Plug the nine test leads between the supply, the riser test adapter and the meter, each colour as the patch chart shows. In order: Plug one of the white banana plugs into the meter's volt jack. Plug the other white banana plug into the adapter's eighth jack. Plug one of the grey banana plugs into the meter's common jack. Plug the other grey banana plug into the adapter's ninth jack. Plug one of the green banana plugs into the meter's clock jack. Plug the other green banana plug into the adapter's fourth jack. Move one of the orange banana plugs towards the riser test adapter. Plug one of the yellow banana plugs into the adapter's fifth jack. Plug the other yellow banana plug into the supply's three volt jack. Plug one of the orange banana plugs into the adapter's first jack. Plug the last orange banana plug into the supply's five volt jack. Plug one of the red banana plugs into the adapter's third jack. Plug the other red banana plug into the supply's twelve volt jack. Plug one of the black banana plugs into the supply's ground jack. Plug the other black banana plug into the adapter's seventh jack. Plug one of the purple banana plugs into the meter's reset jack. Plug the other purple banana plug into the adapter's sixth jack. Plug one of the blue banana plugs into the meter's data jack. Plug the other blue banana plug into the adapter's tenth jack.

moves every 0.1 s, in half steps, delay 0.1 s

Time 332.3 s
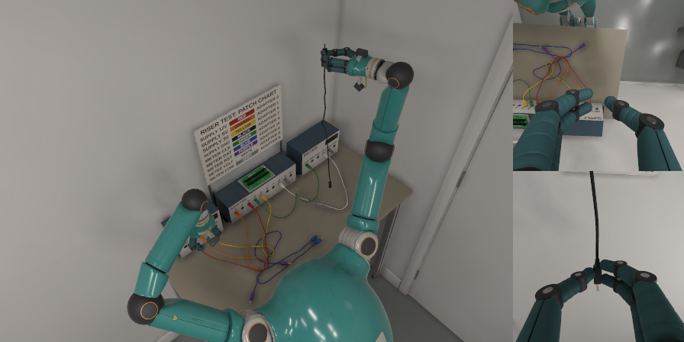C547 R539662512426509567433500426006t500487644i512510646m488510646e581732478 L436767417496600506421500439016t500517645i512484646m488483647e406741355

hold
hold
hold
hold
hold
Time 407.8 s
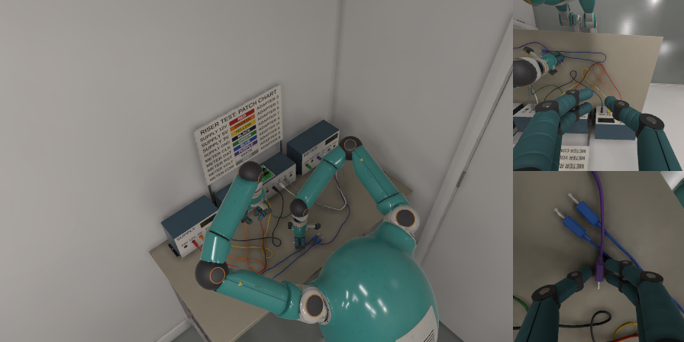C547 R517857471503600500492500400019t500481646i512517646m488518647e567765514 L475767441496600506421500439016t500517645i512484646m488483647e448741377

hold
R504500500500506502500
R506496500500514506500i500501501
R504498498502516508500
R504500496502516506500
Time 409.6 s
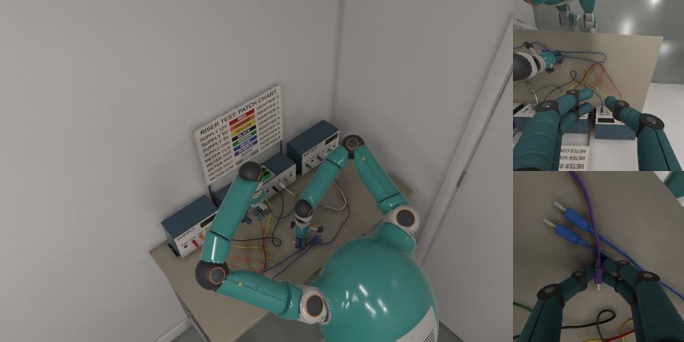C547 R518857470497600500480500402010t500486646i512514647m488512648e569764514 L475767441496600506421500439016t500517645i512484646m488483647e448741377

Rt500522489i500484493m500481492
Rt500528484i500478490m500476488
hold
hold
Ri500480491
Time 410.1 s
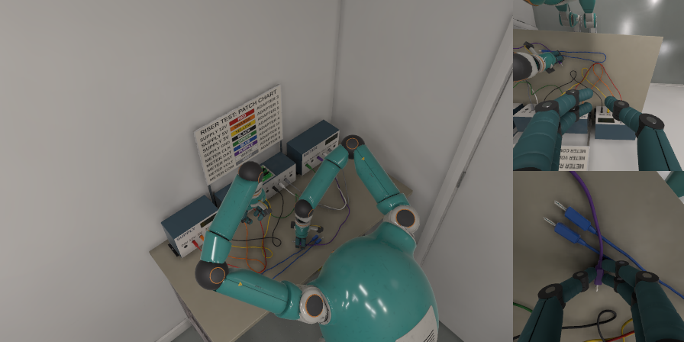C547 R518857471497600500480500402005t500490644i512512646m488511647e569764514 L475767441496600506421500439016t500517645i512484646m488483647e448741377

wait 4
R502500502
R502478502
R500448502t500523487i500482492m500479490
R498424502500502500500t500518491i500486494m500483493e528456493
R496414510500504500500e529456489
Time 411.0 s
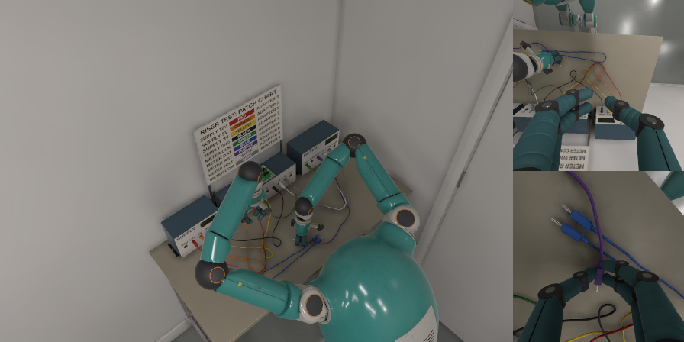C547 R518852471497600501480500402005t500490644i512512646m488511647e571761514 L475767441496600506421500439016t500517645i512484646m488483647e448741377

R482430535500516500500e530470497
R469454565500528500500e522486501
R462476582498536500500
R460490588500538500500
R460498592500540500500
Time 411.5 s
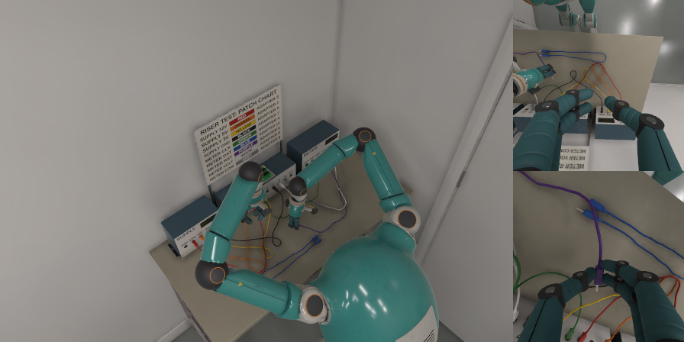C547 R511836486497600501458499409005t500489645i512512646m488511647e578756515 L475767441496600506421500439016t500517645i512484646m488483647e448741377

R458500590500540500500t500521489i500484493m500481491e490514504
R458498590500540500500t500524487i500482492m500479490e482512499
R458500590502540500500t500521489i500484493m500481491e476514497
R460508584502536500500t500523487i500482492m500479490e470524499
R463514574502528500500t500521489i500484493m500481491e470528499
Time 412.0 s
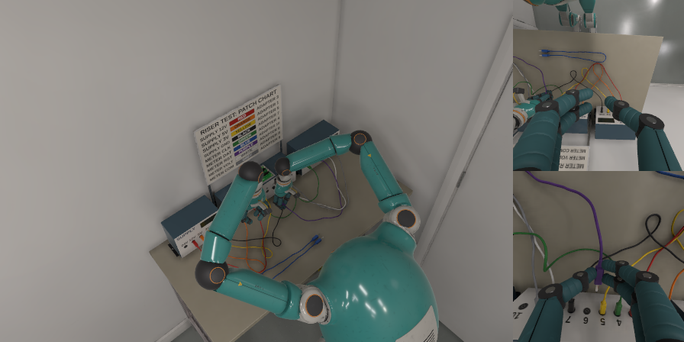C547 R500836511498600502427500431005t500489645i512512646m488511647e572761515 L475767441496600506421500439016t500517645i512484646m488483647e448741377

R469524557500516500500t500523487i500482492m500479490e468530499
R476534537500506500500t500526485i500480490m500477488e474526499
R481532523t500524487i500482492m500479490
R487520517502500502500t500518491i500486494m500483492
R494510508
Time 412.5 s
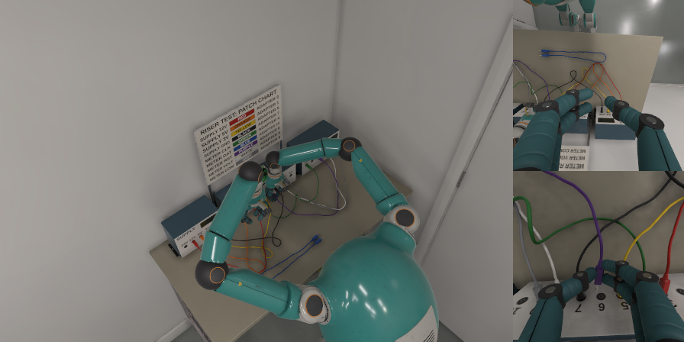C547 R493843523499600501421500439005t500490644i512512646m488511647e566768514 L475767441496600506421500439016t500517645i512484646m488483647e448741377

hold
hold
hold
hold
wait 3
R498500502502494500500
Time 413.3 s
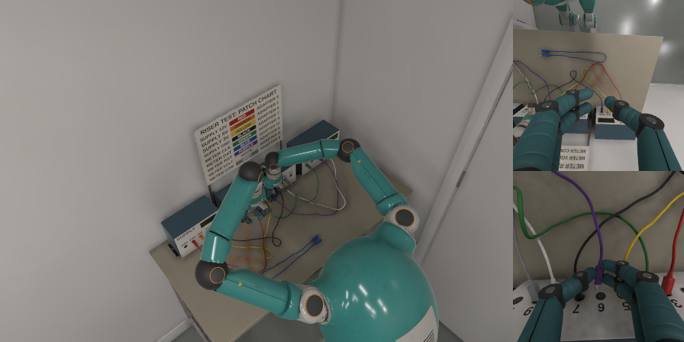C547 R492844524498600502421500439005t500489645i512512646m488511647e566769515 L475767441496600506421500439016t500517645i512484646m488483647e448741377

R498500502502488500500
R498502502502484502500
R500502502502484502500
R500502502502484500500
R498502502500486500500
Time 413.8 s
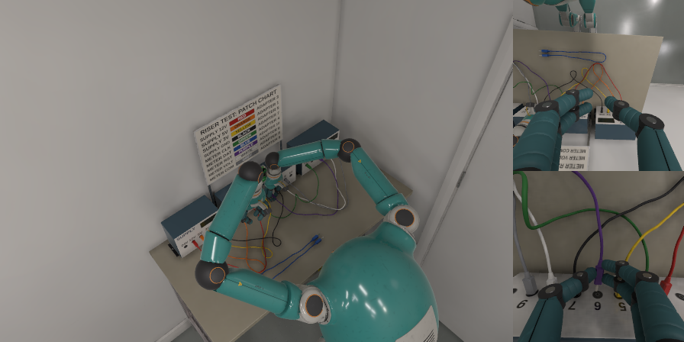C547 R492844524497600504430500429005t500489645i512512646m488511647e566769515 L475767441496600506421500439016t500517645i512484646m488483647e448741377

R498500500500492500500
R500500500
R498498504
R496500508
R494500508
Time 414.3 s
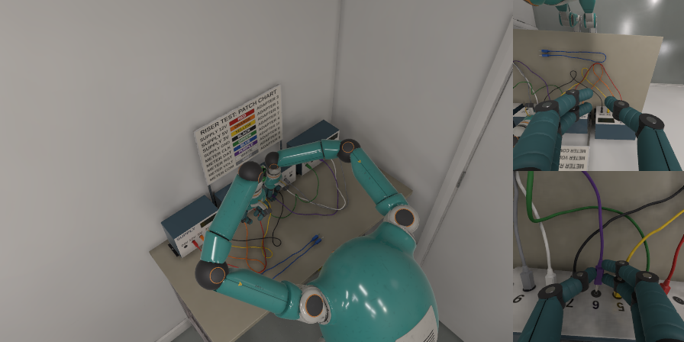C547 R491844525497600504432500426005t500489645i512512646m488511647e566770515 L475767441496600506421500439016t500517645i512484646m488483647e448741377

R492500510
R491500512
R491500512
R489500514
R489500516t500521489i500484493m500481491
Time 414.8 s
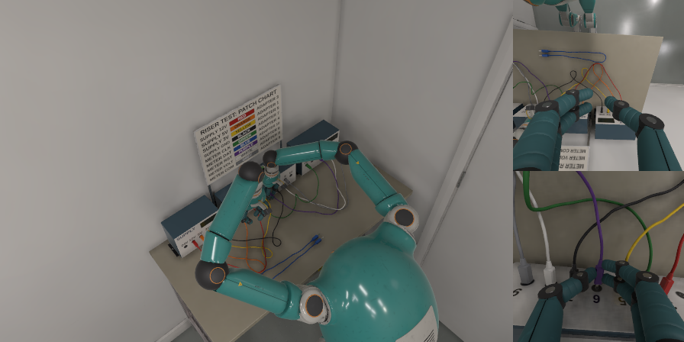C547 R489844528497600503432500426005t500489645i512512646m488511647e563772514 L475767441495600506421500439016t500517645i512484646m488483647e448741377

R489500516500498502500t500524487i500482492m500479490
R487498519502498502500t500526485i500480491m500477489
R485498521502502500500
R483498521500506500500
R487498517502502504500i500479490m500477488
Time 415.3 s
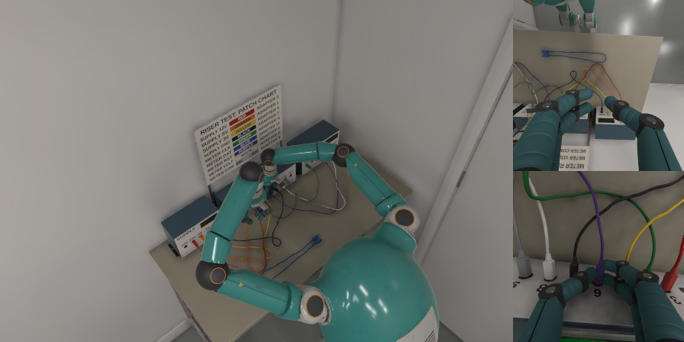C547 R488844529499600502432500427005t500490644i512513646m488511647e560774513 L475767440495600506421500439016t500517645i512484646m488483647e448741377

R487500517506498506500
hold
R487498517502502502500
R491498512e498492496
R498498506
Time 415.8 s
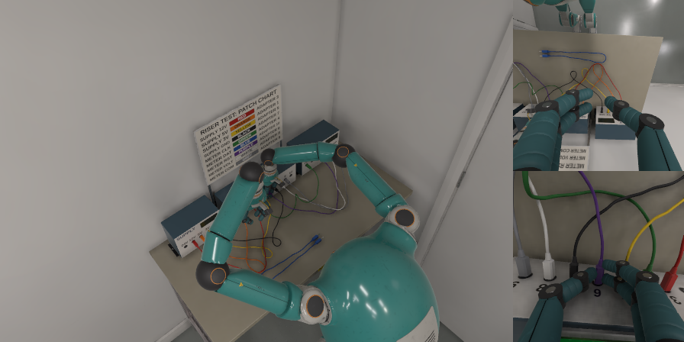C547 R488844529498600503433500426005t500490644i512513646m488511647e561773513 L475767440495600506421500439016t500517645i512484646m488483647e448741377

R500498502
R500498502
R498498502
hold
hold
hold
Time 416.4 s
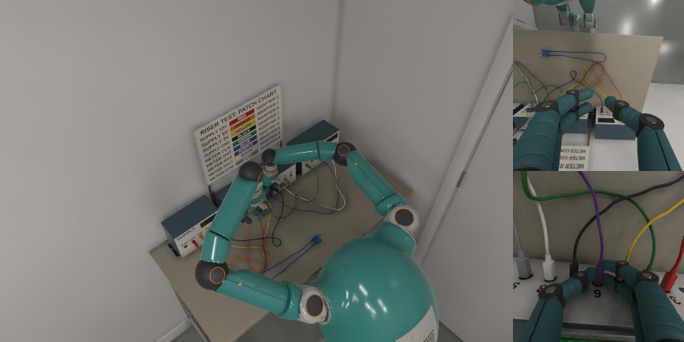C547 R488844529497600503433500426005t500490645i512513646m488511647e562772514 L475767441496600506421500439016t500517645i512484646m488483647e448741377

Rt500523487i500482492m500480490
Rt500511494i500490496m500490495
Rt500498500i500500499m500501499
Rt500493501i500504501m500505500
Rt500493501m500506500
Rt500493501i500503501
Rt500498500i500502500m500502500
Ri500501500
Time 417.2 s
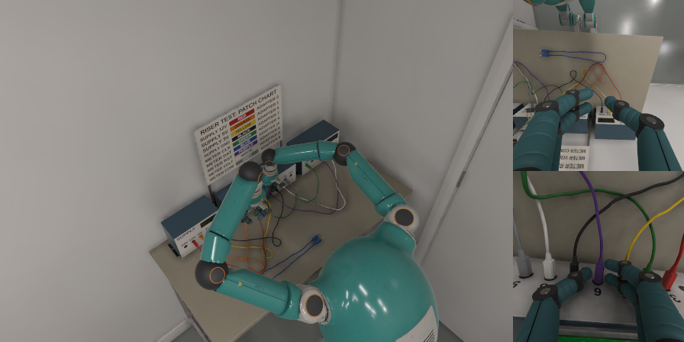C547 R488844529496600504433500426018t500482645i512517647m488516647e562772514 L475767441496600506421500439016t500517645i512484646m488483647e448741377

Ri500499500
Ri500499500
R504486496
R508462490
R519446475500504500500
R534446455500514500500
R547460442500528500500e546444500
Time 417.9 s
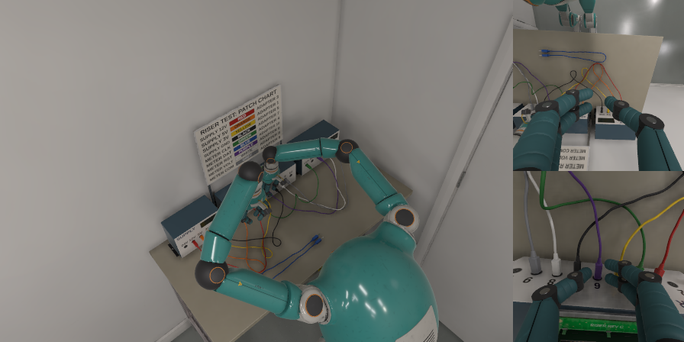C547 R491836525496600504431500428017t500482645i512517647m488517647e568765514 L475767441496600506421500439016t500517645i512484646m488483647e448741377

R551478438498544500500
R553494440498556500500
R553500440498560498500
R551500440498558498500e532466493
R549500442498558500500e529464489
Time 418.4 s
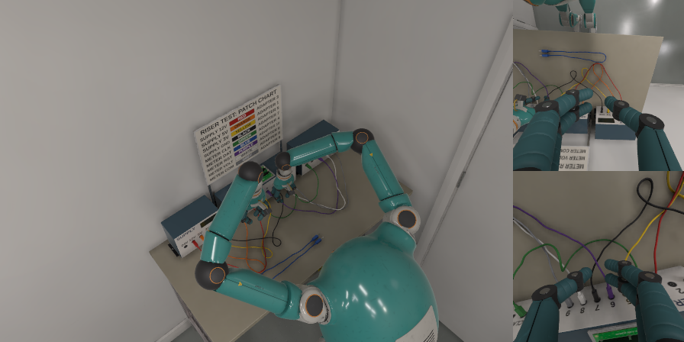C547 R504832510498600505408500461017t500482645i512517647m488517647e577756514 L475767441496600506421500439016t500517645i512484646m488483647e448741377

R549500442498560500500e529466489
R551502442496560500500e525470489
R551500442496560500500e525470487
R549500442498558500500e521468483
R551500442498558500500
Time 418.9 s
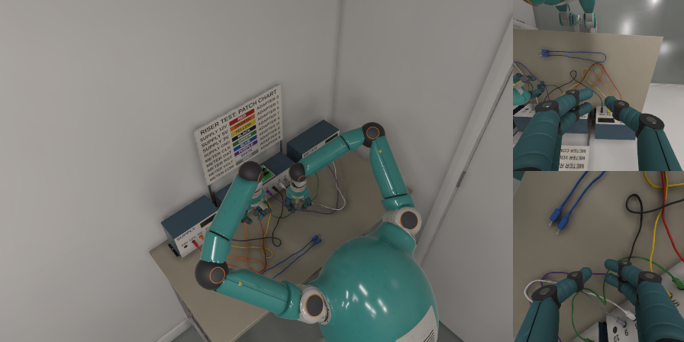C547 R519832493501600504402500522017t500482645i512517647m488517647e586745510 L475767441496600506421500439016t500517645i512484646m488483647e448741377

R551498442498560500500
R551504442498560500500e518488495
R549512442498560500500e514494499
R542530452498550500500e502510508
R528556467500534500500e481522515
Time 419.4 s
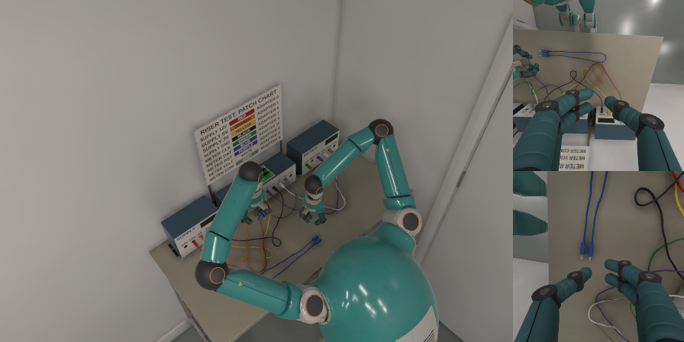C547 R532833478502600502425500566017t500482645i512517647m488517647e590741508 L475767441496600506421500439016t500517645i512484646m488483647e448741377

R513566483498518500500e469524513
R504558494
R502540500500502500500
R502518500
R500504500
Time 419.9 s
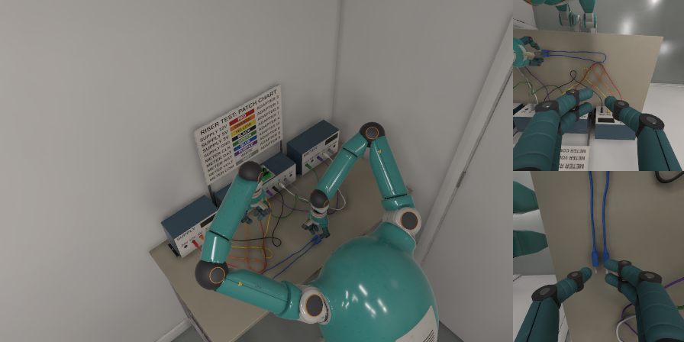C547 R536847473502600502438500578017t500482645i512517647m488517647e583746510 L475767441496600506421500439016t500517645i512484646m488483647e448741377

hold
hold
R516500505t500498500i500502500m500502500
R534500510
R544506512m500502500
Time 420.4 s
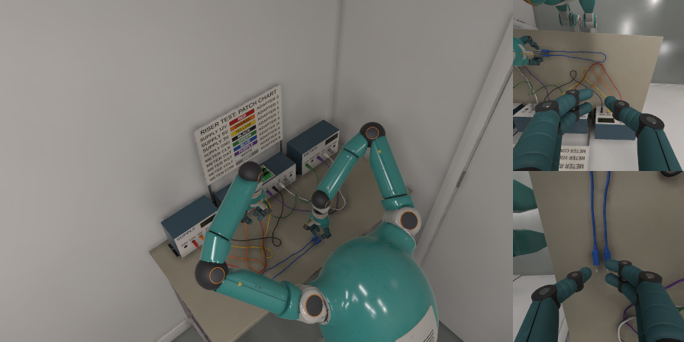C547 R539847474502600502437500578020t500481645i512518647m488518647e586747511 L475767441496600506421500439016t500517645i512484646m488483647e448741377

R543514514
R528528509
R510538502
R502534500e476514503
R498524500e482508501
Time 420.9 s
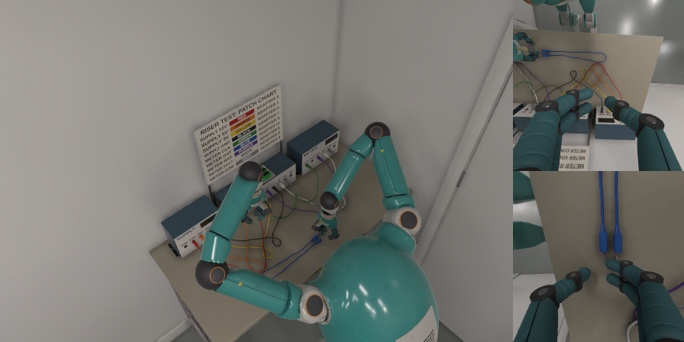C547 R546854476502600502437500578021t500480645i512518647m488519647e590750514 L475767441496600506421500439016t500517645i512484646m488483647e448741377

R500518500e486510501
R502516498e490510504
R502508494e494502502
R507506488i500501500e490496496
R511506482e477478479
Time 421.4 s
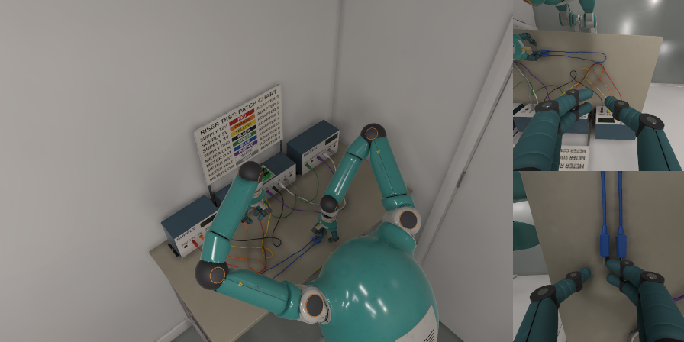C547 R546857475502600502437499578021t500481645i512519647m488519647e587752514 L475767441496600506421500439016t500517645i512484646m488483647e448741377

R515506475498498498500e460450454
R520512461492494494500t500498501e420410398
R515510475496498494500t500497501e392382329
R504496504504504500500e423408338
R499482514e484452415
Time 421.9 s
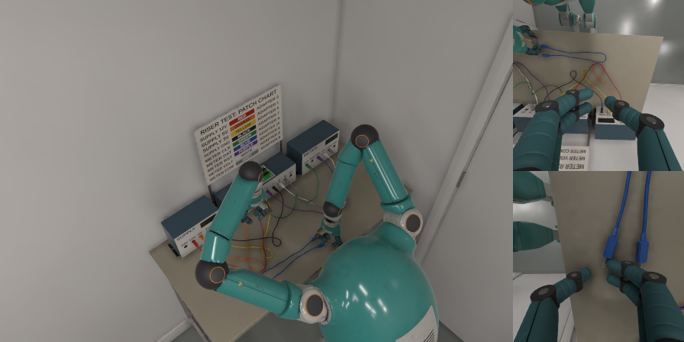C547 R548857470503600501437501578022t500480645i512519646m488519646e569728484 L475767440496600506421500439016t500517645i512484646m488483647e448741377

R494468506500506502500e529478485
R484464497500512500500t500501500e543492522
R470468491500514500500t500501500e531502529
R462476488500516500500e513512529
R464484490500516500500e501512520
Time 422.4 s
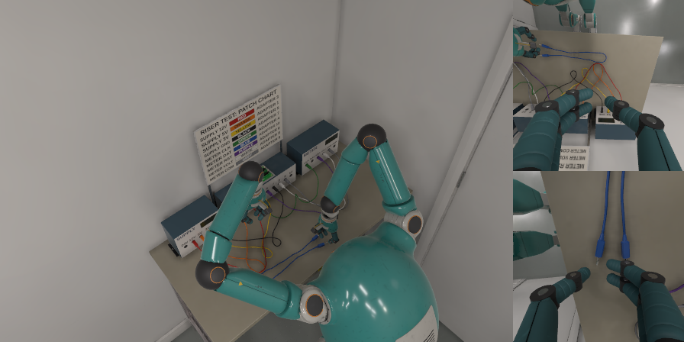C547 R543849469502600502445500584022t500480645i512519647m488519647e576726486 L475767441496600506421500439016t500517645i512484646m488483647e448741377

R470490493500514500500e495512514
R482494495500510500500
R492496498
hold
hold
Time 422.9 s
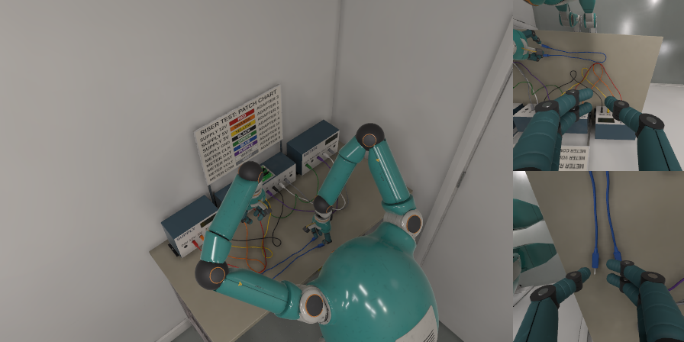C547 R538847468502600502452500588022t500480645i512519647m488519647e575728488 L475767441496600506421500439016t500517645i512484646m488483647e448741377

R500502500
R500514498500506500500e490510508
R500526494500512500500e479520513
R498532492498514500500e473524513
R498532494498514500500e471524513
R498528496500510500500e475522511
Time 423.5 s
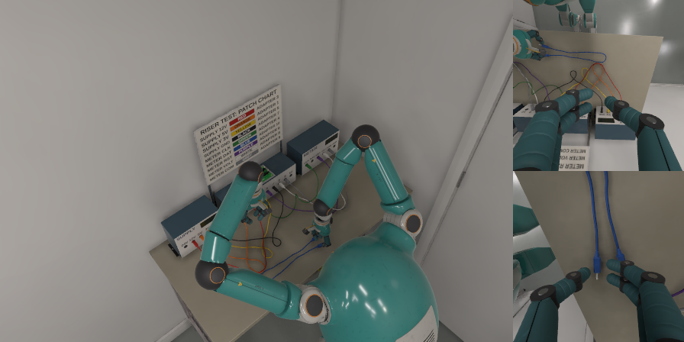C547 R538853467503600501459500591022t500480645i512519647m488519647e570733491 L475767441496600506421500439016t500517645i512484646m488483647e448741377

R498524498e482520509
R500520500e487518511
R500512500e493512512
R500508500e496508508
hold
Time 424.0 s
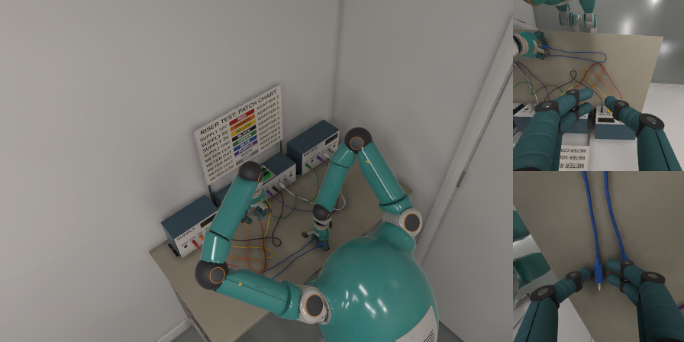C547 R538857467502600501462500593022t500480645i512519646m488519647e567736494 L475767441495600506421500439016t500517645i512484646m488483647e448741377

hold
hold
Rt500503500i500496500m500496500
Rt500504500m500495500
Ri500496500m500495500
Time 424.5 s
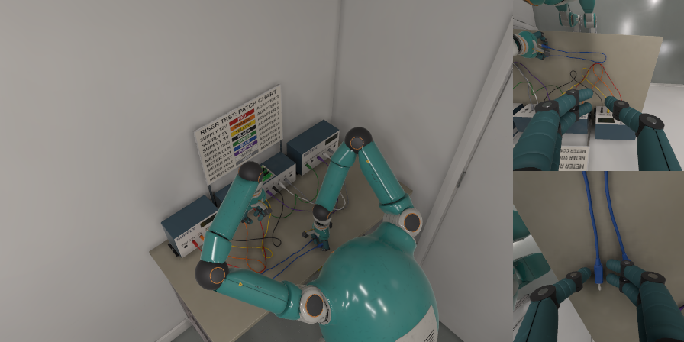C547 R538857467502600501462500593020t500481645i512518646m488518647e567736494 L475767441496600506421500439016t500517645i512484646m488483647e448741377

Rt500504500i500496500m500495500
Rt500504500i500496500m500495500
Rt500504500i500496500m500495500
Rt500504500i500496500m500495500
Rt500502500i500496500m500499500
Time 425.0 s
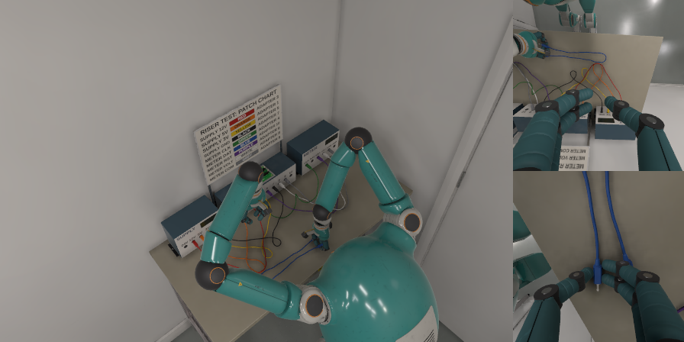C547 R538857466502600500462501593010t500484645i512513646m488511647e567736494 L475767441496600506421500439016t500517645i512484646m488483647e448741377

Rt500499500i500496500
Rt500506498i500497499m500495498
R502508502t500516493i500490496m500487495
Rt500526487i500483492m500480491
Rt500527486i500481491m500480490
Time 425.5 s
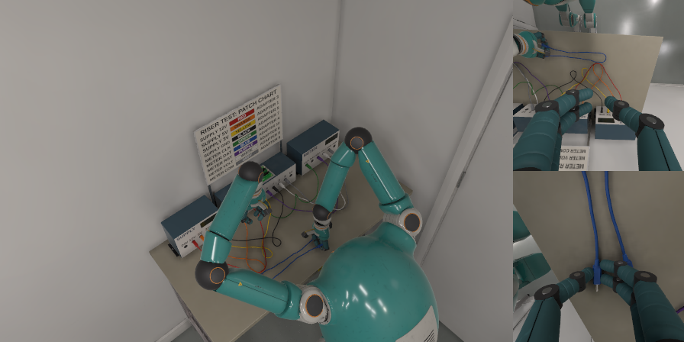C547 R538857466502600500462500593007t500486645i512510646m488509646e567736494 L475767441496600506421500439016t500517645i512484646m488483647e448741377

Ri500481491m500480490
hold
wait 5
R502500502
R500472502500498500500e533500522
R498434502500492500500t500522488i500482491m500481490e570500543
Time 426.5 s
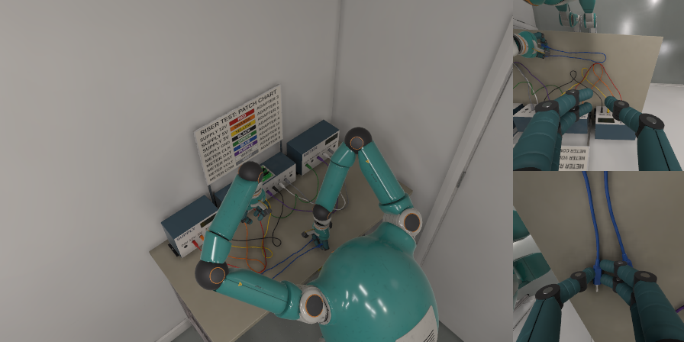C547 R538857467503600501462500592005t500487644i512510646m488509646e567736494 L475767441496600506421500439016t500517645i512484646m488483647e448741377

R494404508502478498500t500517492i500487494m500485493e587512558
R487390517502462494500t500520490i500485493m500483492e580524556
R481392527504446492500t500522489i500483492m500481491e559516535
R477402531504432492500t500525486i500480490m500479489e535512520
R475412531506424494500e519512515
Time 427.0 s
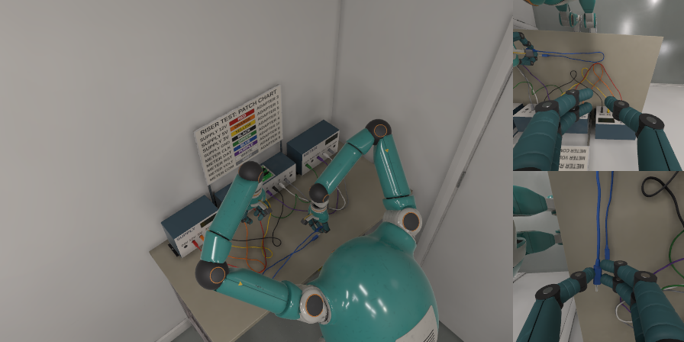C547 R534828472505600505428500570005t500487644i512510646m488509646e589740507 L475767441496600506421500439016t500517645i512484646m488483647e448741377

R473416531508424494500
R473418531508426494500
R475420531508424496500
R474420533508424498500
R474420533510424500500t500522488i500482491m500481490e512494497
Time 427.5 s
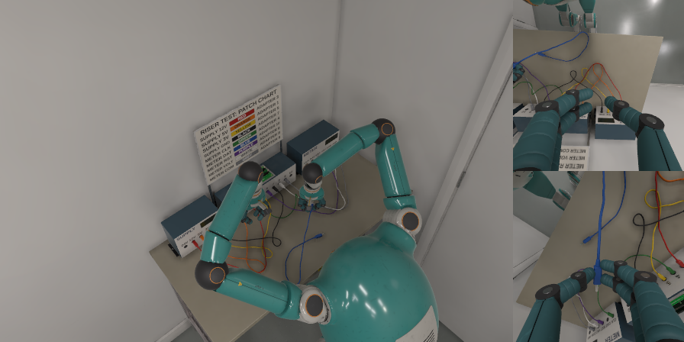C547 R526805481500599514400500505005t500487644i512510646m488509646e592740508 L475767441496600506421500439016t500517645i512484646m488483647e448741377

R474420533510426500500t500523488i500481491m500480490e512492495
R477418531510426500500t500522489i500482491m500481491e512496499
R477412531512426505500t500517492i500486493m500485493e514498501
R479402529514430509500e516494497
R487390521519444513500e521484489
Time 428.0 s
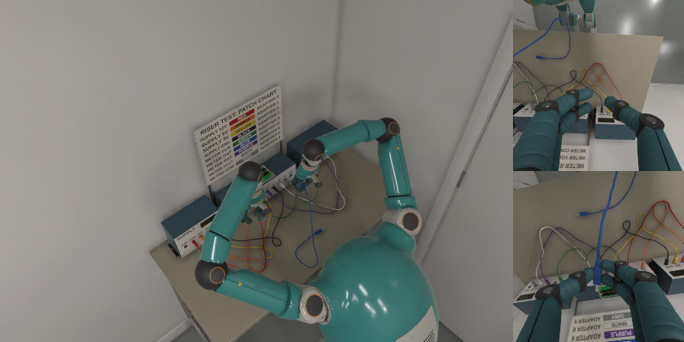C547 R520783489487597519416499445006t500487644i512510646m488509646e595739507 L475767441496600506421500439016t500517645i512484646m488483647e448741377

R494382510525462519500i500486494e525476481
R500376500527480525500e529468473
R506376494529492529500t500518491i500485493e525470471
R508376490529498531500t500517492i500486493e515476477
R508378490529500531500t500518491i500485493m500484493
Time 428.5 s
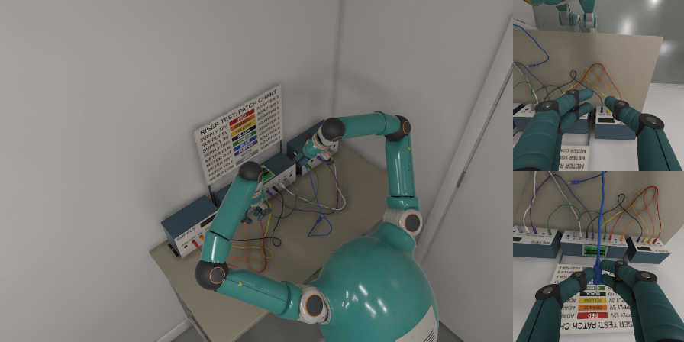C547 R519750491461585535433500426006t500487644i512511646m488509646e601733502 L475767441496600506421500439016t500517645i512484646m488483647e448741377

R508378492529500531500t500521490i500483492m500482492
R508378490529500531500t500518491i500485493m500484492e501480476
R508378490529500531500
R506378492529500531500t500521490i500483492m500482491e495480476
R506378492529500531500t500523488i500481491m500480490e493480476
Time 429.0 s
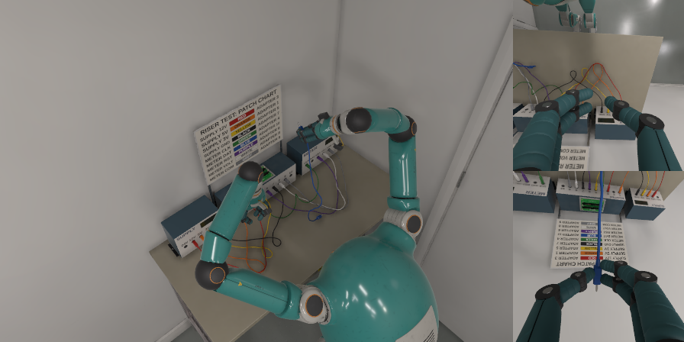C547 R520715489439558554433500425006t500487644i512510646m488509646e603727495 L475767441496600506421500439016t500517645i512484646m488483647e448741377

R506380492529502531500t500524487i500480490m500479489e487484477
R506380492527502529500e481484475
R506380492525500527500e477484473
R504384492523500525500e469486473
R502394494519500523500e459488474
